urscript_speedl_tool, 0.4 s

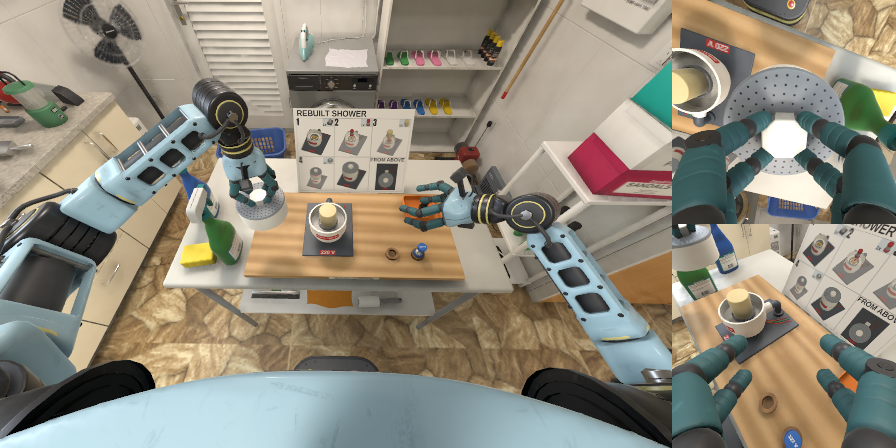R 195 442 354, -65 55 52, 63 0 78, 64, tips 19 -40 131, 19 40 131, -19 40 131, -19 -40 131. L -190 429 373, 0 100 0, -96 0 -30, 21, tips 19 19 130, 19 -19 130, -19 -17 130, -19 17 130. Base. Head 1 56. Camera 702, 0 83 56, 100 0 0

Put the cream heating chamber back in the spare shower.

speedl(in_tool([-0.049, 0.037, -0.057, 0.03, 0.00, -0.01]), a=5) # right
rq_move(110) # right
set_thumb([0.000, 0.000, 0.000]) # right
set_index([0.000, 0.000, 0.000]) # right
set_middle([0.000, 0.000, 0.000]) # right
set_ring([0.000, 0.000, 0.000]) # right
speedl(in_tool([0.000, -0.001, 0.000, 0.00, 0.00, 0.00]), a=5) # left
rq_move(241) # left
set_thumb([0.000, 0.000, 0.000]) # left
set_index([0.000, 0.000, 0.000]) # left
set_middle([0.000, 0.000, 0.002]) # left
set_ring([0.000, 0.000, 0.000]) # left
set_base([0.000, 0.000, 0.000])
set_head([0.00, 0.00])
